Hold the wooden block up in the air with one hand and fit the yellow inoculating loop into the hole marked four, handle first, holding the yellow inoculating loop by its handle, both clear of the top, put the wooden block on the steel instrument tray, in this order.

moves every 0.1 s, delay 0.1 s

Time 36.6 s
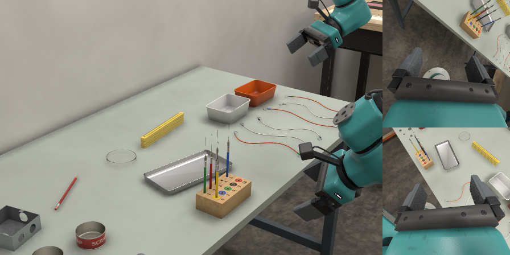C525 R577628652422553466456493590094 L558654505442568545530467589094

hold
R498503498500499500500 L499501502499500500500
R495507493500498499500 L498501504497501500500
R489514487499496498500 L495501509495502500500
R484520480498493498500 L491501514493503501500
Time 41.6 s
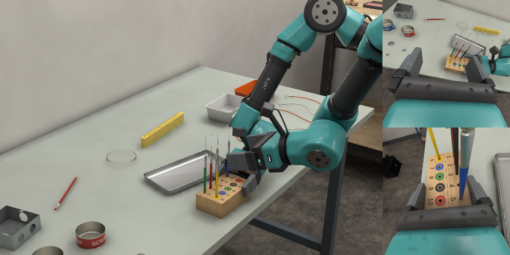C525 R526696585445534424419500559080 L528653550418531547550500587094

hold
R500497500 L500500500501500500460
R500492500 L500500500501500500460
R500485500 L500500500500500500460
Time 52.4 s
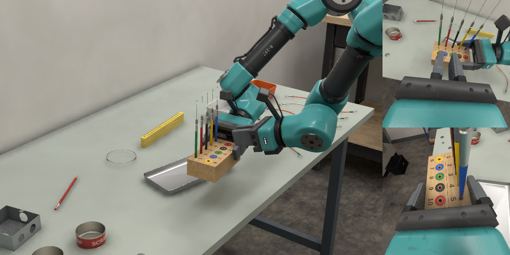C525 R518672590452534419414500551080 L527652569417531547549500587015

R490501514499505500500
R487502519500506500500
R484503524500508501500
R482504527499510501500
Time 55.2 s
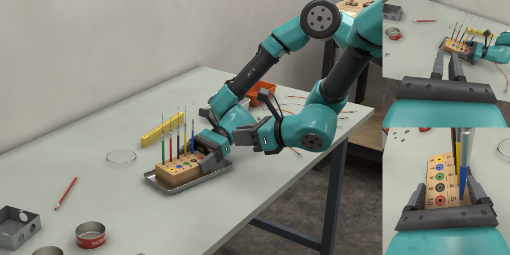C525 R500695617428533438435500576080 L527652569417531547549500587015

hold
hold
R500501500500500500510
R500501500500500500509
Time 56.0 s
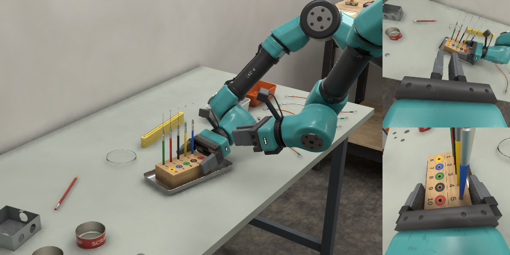C525 R500695617429533438435500576089 L527652569417531547549500587015

R502497502
R505492504
R510485509501500499500
R516478514502499497500
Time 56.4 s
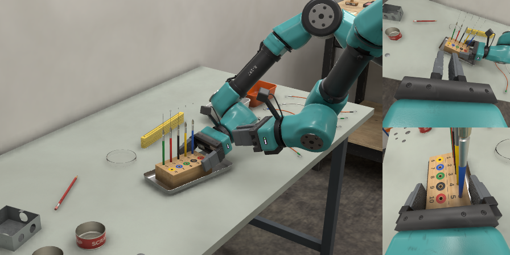C525 R502693618429533438435500576089 L527652569417531547549500587015

R520471518504500495500
R523467520506500494500
R523463520507500492500
R518462516507500491500
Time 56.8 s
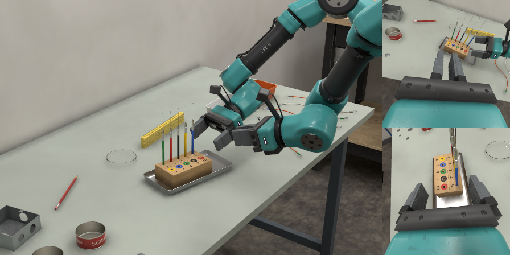C525 R511680627432543441435500576089 L527652569417531547549500587015

R513466512507500492500
R508477508505500494500
R504486504503500497500
hold
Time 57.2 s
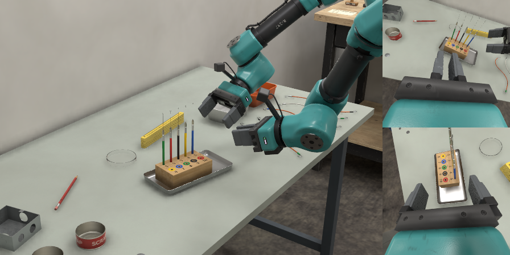C525 R516667631436554445435500576089 L527652569417531547549500587015

hold
hold
hold
hold
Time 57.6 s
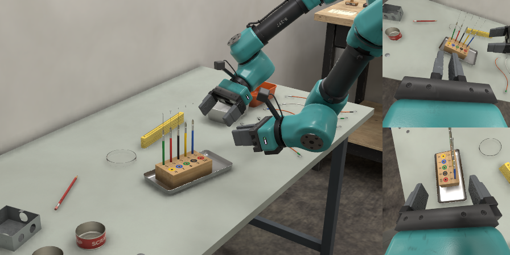C525 R516667631437555445435500576089 L527652569417531547549500587015

hold
hold
hold
hold
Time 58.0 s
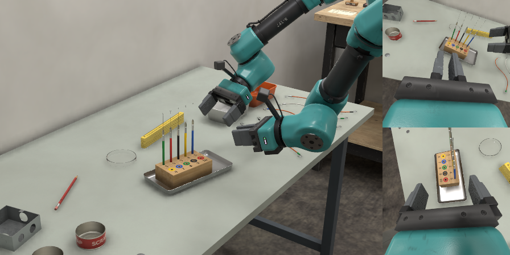C525 R516667631437555445435500576089 L527652569417531547549500587015

done
